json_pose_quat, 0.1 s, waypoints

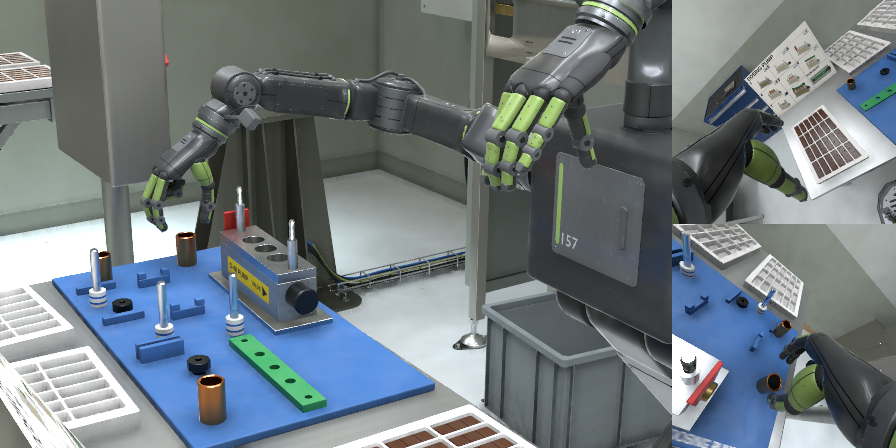R 463 -542 92, 0 0 -100, 100 -4 0, 56, tips 15 11 124, 23 83 125, 7 83 125, -10 40 66, -22 39 60. L 371 208 343, 0 0 -100, -100 0 0, 96, tips 15 12 123, 21 -106 124, 4 -106 125, -13 -107 122, -28 -104 102. Base. Camera 1031 991 625, -46 -83 -32, -87 49 -1
{"right": {"position": [0.463, -0.542, 0.092], "rotation": [0.000, 0.721, 0.692, 0.001], "gripper": 0.056, "thumb": [0.015, 0.011, 0.124], "index": [0.023, 0.083, 0.125], "middle": [0.007, 0.083, 0.125], "ring": [-0.010, 0.040, 0.066], "little": [-0.022, 0.039, 0.060]}, "left": {"position": [0.371, 0.208, 0.343], "rotation": [0.000, 0.708, -0.707, 0.000], "gripper": 0.096, "thumb": [0.015, 0.012, 0.123], "index": [0.021, -0.106, 0.124], "middle": [0.004, -0.106, 0.125], "ring": [-0.013, -0.107, 0.122], "little": [-0.028, -0.104, 0.102]}, "base": [0.000, 0.000, 0.000]}

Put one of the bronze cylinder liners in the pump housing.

{"right": {"position": [0.460, -0.545, 0.074], "rotation": [0.000, 0.722, 0.692, -0.004], "gripper": 0.047, "thumb": [0.015, 0.017, 0.124], "index": [0.023, 0.078, 0.125], "middle": [0.007, 0.078, 0.125], "ring": [-0.010, 0.040, 0.067], "little": [-0.021, 0.039, 0.060]}, "base": [0.000, 0.001, 0.000]}
